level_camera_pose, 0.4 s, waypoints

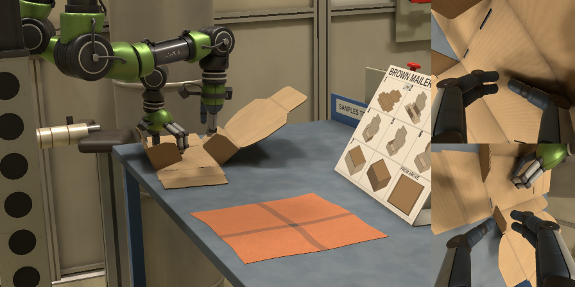R -33 409 1801, -13 81 58, -8 -59 80, 26, tips 0 -22 145, 12 21 147, -12 21 147. L -128 524 1924, 44 84 -31, -69 54 49, 13, tips 0 16 130, 12 -14 130, -12 -14 131. Base. Camera 536, -1 25 97, 100 4 0
R492602700487581558492441580026t500500500i500500500m500500500 L468631731544584469431554549013t500500500i500500500m500500500 B500500500

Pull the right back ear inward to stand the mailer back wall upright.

R494602703476583550491447584028t500499500i500501500 L468632731545584469431555548021t500509504i500499500m500499500
